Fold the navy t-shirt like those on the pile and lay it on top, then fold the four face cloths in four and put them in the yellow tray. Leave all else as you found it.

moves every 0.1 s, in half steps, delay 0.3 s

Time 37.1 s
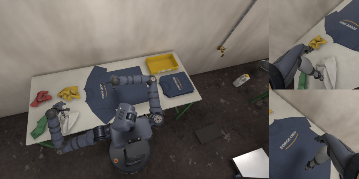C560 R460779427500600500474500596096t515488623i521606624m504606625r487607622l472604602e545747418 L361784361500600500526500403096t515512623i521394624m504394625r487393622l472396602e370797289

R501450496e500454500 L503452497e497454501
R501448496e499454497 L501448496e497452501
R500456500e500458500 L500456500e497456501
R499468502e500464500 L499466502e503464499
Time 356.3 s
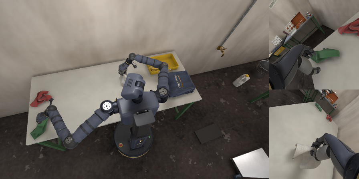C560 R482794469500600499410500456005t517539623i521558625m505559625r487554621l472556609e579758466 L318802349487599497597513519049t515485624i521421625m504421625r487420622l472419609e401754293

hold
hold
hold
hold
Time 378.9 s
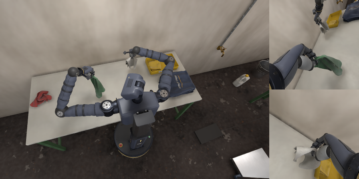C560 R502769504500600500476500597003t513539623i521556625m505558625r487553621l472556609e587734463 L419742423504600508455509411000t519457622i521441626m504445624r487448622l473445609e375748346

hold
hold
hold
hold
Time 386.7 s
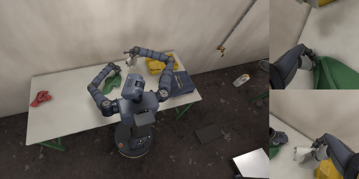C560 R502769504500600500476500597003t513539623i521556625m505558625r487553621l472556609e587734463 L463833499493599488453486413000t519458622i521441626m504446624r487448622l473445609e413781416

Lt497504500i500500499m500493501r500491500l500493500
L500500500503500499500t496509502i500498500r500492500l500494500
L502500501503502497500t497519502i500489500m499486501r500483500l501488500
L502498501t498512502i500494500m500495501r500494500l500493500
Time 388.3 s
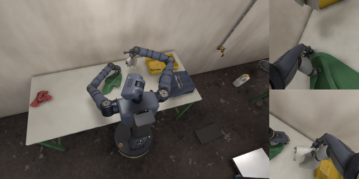C560 R502769504500600500476500597003t513539623i521556625m505558625r487553621l472556609e587734463 L463833500496600492452490413055t515488625i521418625m504418625r487418622l473415609e412782415

L495458496501492492500e481484493
L495446496501488487500r500498500e478480491
L493444497502486484500i500499500m500499500
L491446496501484481500
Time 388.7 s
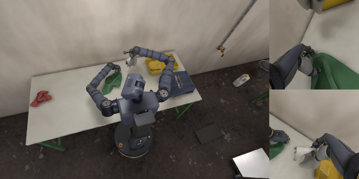C560 R502769504500600500476500597003t513539623i521556625m505558625r487553621l472556609e587734463 L463828500499600492454493411057t515489625i521417625m504417625r487417622l473414609e411781414

L489452496498482478500
L486458497496480477500
L484464496496480477500
L484464496497482475500
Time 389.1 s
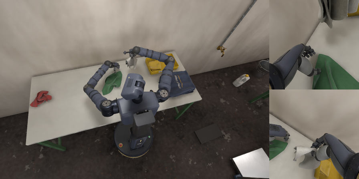C560 R502769504500600500476500597003t513539623i521556625m505558625r487553621l472556609e587734463 L462816499512599494464499407059t515490625i521416625m504416625r487415622l473413609e406778412

L482466495497482475500
L484470496494480476500
L486472497494480476500
L489472496497480475500
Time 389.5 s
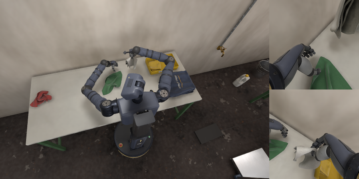C560 R502769504500600500476500597003t513539623i521556625m505558625r487553621l472556609e587734463 L459808498531595494478501402059t515490625i521416625m504416625r487415622l473413609e402778408

L491472496498482476500
L494472498498482476500
L498472499500482477500
L499472497501482475500
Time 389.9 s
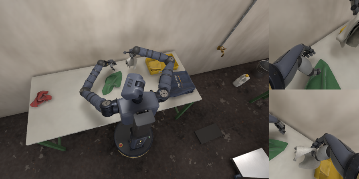C560 R502769504500600500476500597003t513539623i521556625m505558625r487553621l472556609e587734463 L457801497549587498494501400059t515490625i521416625m504416625r487415622l473413609e399779404

L501474498502482473500
L503474499503482475500
L504478500502484477500e493506485
L506480500501486479500
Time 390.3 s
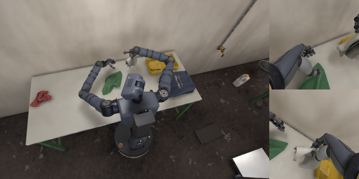C560 R502769504500600500476500597003t513539623i521556625m505558625r487553621l472556609e587734463 L457795497564576506508501400059t515490625i521416625m504416625r487415622l473413609e397781400

L506486500502490484500
L504490500502494488500
L502494501500496494500
hold
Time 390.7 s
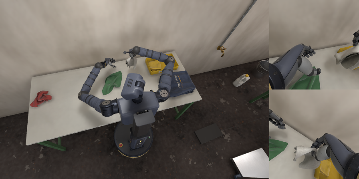C560 R502769504500600500476500597003t513539623i521556625m505558625r487553621l472556609e587734463 L458790498575565515519500402059t515490625i521416625m504416625r487415622l473413609e395783397

hold
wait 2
L508496501501500496500t500499500i500501500m500501500r500501500l500501500
L518492503502500490500t500497500i500503500m500503500r500503500l500503500
L528488504504500484500t501495500m500501500
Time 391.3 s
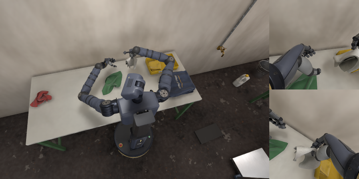C560 R502769504500600500476500597003t513539623i521556625m505558625r487553621l472556609e587734463 L459788498577561517522500402059t515490625i521416625m504416625r487415622l473413609e395784396

L536482505505500481500t500497500i500503500m500503500r500503500
L544478508504500478500t500501500i500501500m500501500r500504500l500504500
L548480508505500476500t500496500i500503500m500503500r500506500l500506500
L544482508505500476500t500498500i500503500m500503500r500503500l500501500
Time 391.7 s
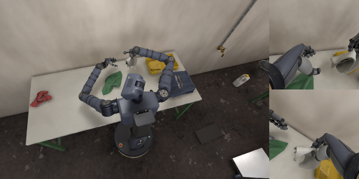C560 R502769504500600500476500597003t513539623i521556625m505558625r487553621l472556609e587734463 L463787499581556518522500402055t515488625i521418625m504418625r487418622l473416610e397786396

L540482507504500478500t500496500i500505500m500505500r500504500l500503500
L532486506505500482500t500496500i500505500m500505500
L522490504504500489500i500502500m500501500
L510494502502500494500t500490498i500505499m500502499
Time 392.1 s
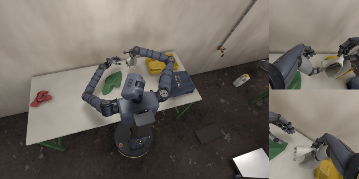C560 R502769504500600500476500597003t513539623i521556625m505558625r487553621l472556609e587734463 L473782501589540519521500402049t515485625i521421625m504420625r487423622l473421610e402791399

Lt500498500i500502500m500501500
Lt500494499i500504500m500503500
Lt500504501i500498501m500501501
L501500498i500498500
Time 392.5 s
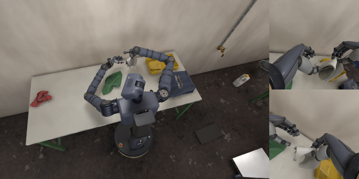C560 R502769504500600500476500597003t513539623i521556625m505558625r487553621l472556609e587734463 L478779502593531520521500402040t515480624i521426625m504424625r487425622l473423610e405794400

L506500496
L509498493
L513498488500498500500
L516498487501496498500
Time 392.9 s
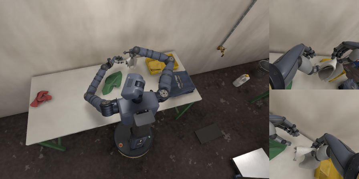C560 R502769504500600500476500597003t513539623i521556625m505558625r487553621l472556609e587734463 L478779501593531520521500402039t515480625i521426625m504426626r487425622l473423610e405794400

L519498490501496498500
L521498495
L525500503500498500500
L525500507e513500516
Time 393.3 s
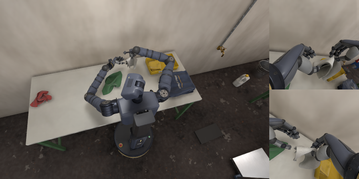C560 R502769504500600500476500597003t513539623i521556625m505558625r487553621l472556609e587734463 L481779499593531522523500403040t515481625i521426625m504426626r487425622l473423610e405795399

L520500510
L513498511
L506500517
L499502525
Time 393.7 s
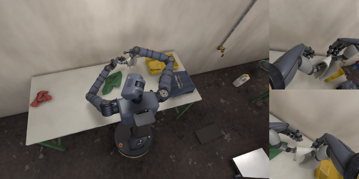C560 R502770504500600500476500597003t513539623i521556624m505558625r487553621l472556609e587734463 L486779500592531523524500403040t515481625i521426625m504426626r487425622l473423610e408796401

L496502526
L499504525
L503504520
L509504516
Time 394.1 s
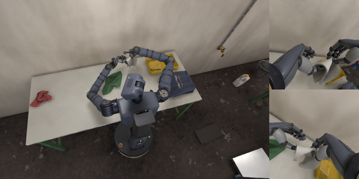C560 R502769504500600500476500597003t513539623i521556624m505558625r487553621l472556609e587734463 L487779505592530523524500403040t515481625i521426625m504426626r487425622l473423610e410795404

L514504514
L515506512
L514504508
L511502504
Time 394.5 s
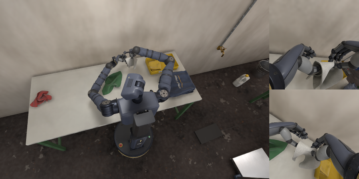C560 R502769504500600500476500597003t513539623i521556625m505558625r487553621l472556609e587734463 L488780509592530523524500403040t515481625i521426625m504426626r487425622l473423610e413794407

hold
L503500499
hold
hold
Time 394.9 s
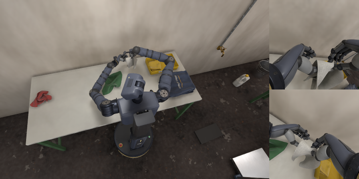C560 R502769504500600500476500597003t513539623i521556625m505558625r487553621l472556609e587734463 L491781511592530523524500403040t515481625i521426625m504426626r487425622l473423610e415795409

L500500500
hold
hold
hold
